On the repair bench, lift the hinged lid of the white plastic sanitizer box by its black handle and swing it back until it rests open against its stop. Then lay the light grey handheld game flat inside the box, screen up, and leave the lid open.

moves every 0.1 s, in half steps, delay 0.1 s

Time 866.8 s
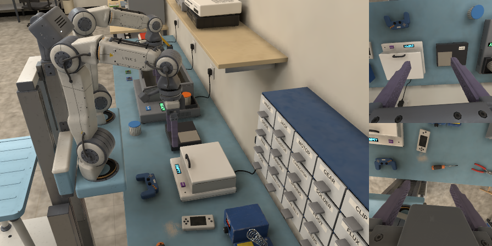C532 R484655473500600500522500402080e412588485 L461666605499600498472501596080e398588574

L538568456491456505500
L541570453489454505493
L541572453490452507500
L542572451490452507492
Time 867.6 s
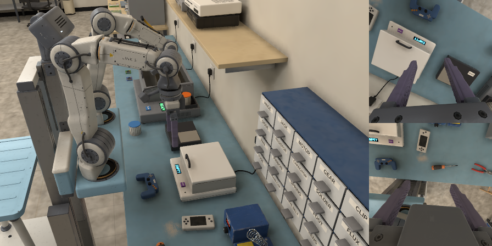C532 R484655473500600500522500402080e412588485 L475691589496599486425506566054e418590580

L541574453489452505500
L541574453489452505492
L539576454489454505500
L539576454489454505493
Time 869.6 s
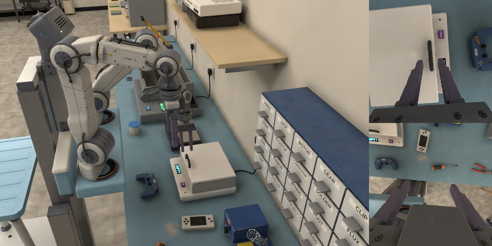C532 R484655473500600500522500402080e412588485 L494738564507594467402500478029e457613581

L503556481
L504548484
L503534487
L502520493
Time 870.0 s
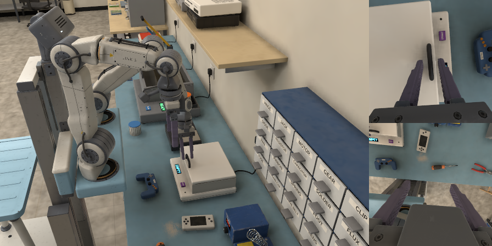C532 R484655473500600500522500402080e412588485 L495746561507594467402500478029e462619579

hold
hold
L500500500499500498480
hold
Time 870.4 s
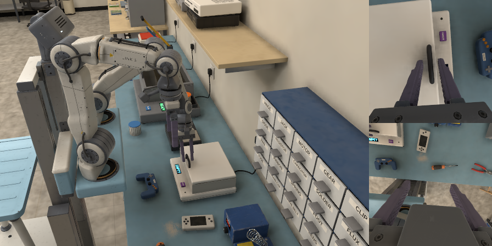C532 R484655473500600500522500402080e412588485 L495747560507594467402500478025e463620579

hold
hold
R501504502 L500496500
R505524505 L502486501499500498500
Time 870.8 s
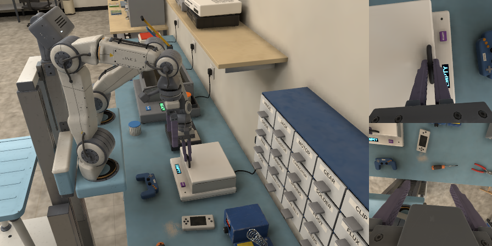C532 R484655473500600500522500402080e412588485 L495747560508594467402500478010e463619579

R512550511500502500500 L507472502501500496500
R518580518500504500500 L516450504502500491500
R523604523500506500500 L527430507504500484500
R526620526 L547410512505500480500
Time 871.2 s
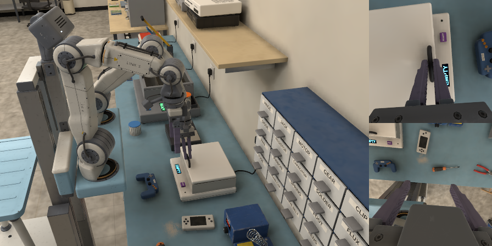C532 R487667476500600500520500402080e416588484 L496741561511594467402504479010e459615579

R530626527500506500500 L560402514506500476500
R531626529 L578400518505498474500
R531626529500506500500 L591402520506498471503
R531628529499506498500 L600412522506498471500
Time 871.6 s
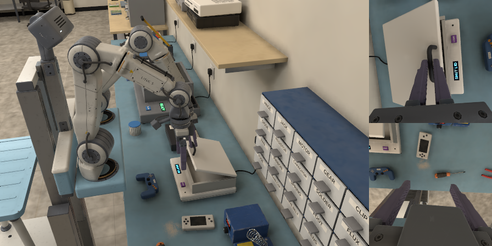C532 R492688480499600500517500401080e429588483 L506724563523593470404517479010e449606578

R528628527501506498500 L602418523507498473500
R528626527501506498500 L605426525507498473500
R528626527 L608432523507500473500
R528626525500506500500 L611440525505500474500
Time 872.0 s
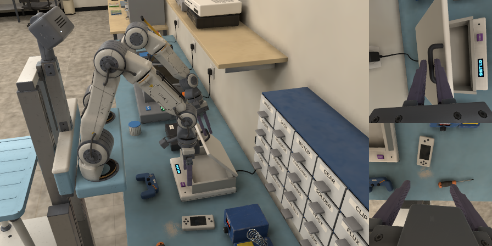C532 R497711485500600500513500401080e447593484 L523712567537589474408532480014e447604579

R525626524 L613448524505500474500
R525628524500506500500 L615458526505500474500
R525628524499506498500 L613472524505500474500
R523628523501506498500 L607486524506500476500
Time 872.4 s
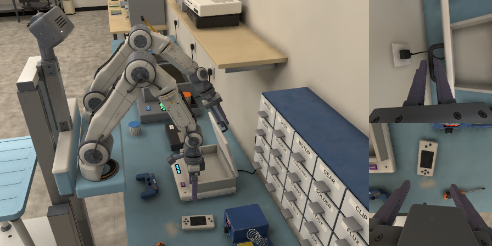C532 R501733489499600500510500401080e467604487 L543704571550583476413546481014e452608580

R521628521 L595500521505500480500
R517626516502506499500 L578510518504500484500
R514620513 L562514514503500487500
R511600509500504500500 L544512510
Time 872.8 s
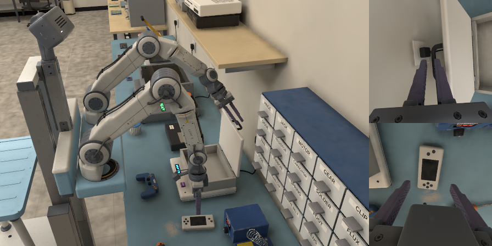C532 R505754492499600500507500400080e483620490 L557705574558578478419555483014e459615581

R506576507 L531508508
R503546503499502498500
L507502502
hold
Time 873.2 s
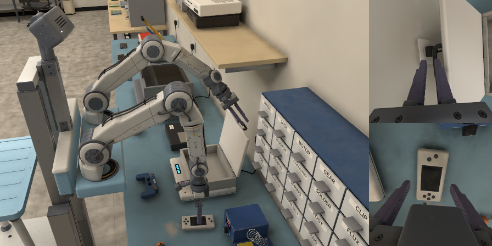C532 R505765493500600500506500400080e489629491 L561706575560577478420557483014e461618582

hold
hold
R500518500 L491488505
R500536500 L477472508
R500554500 L457454518
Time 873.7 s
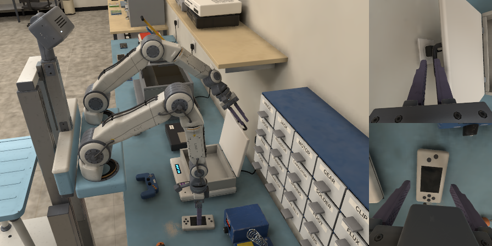C532 R505767493500600500506500400080e490632491 L560704576560577478420557482014e460616582

R498556501 L442448529
R500548500 L425462550
R498536501 L414482570500500500519
R500520500 L407502582
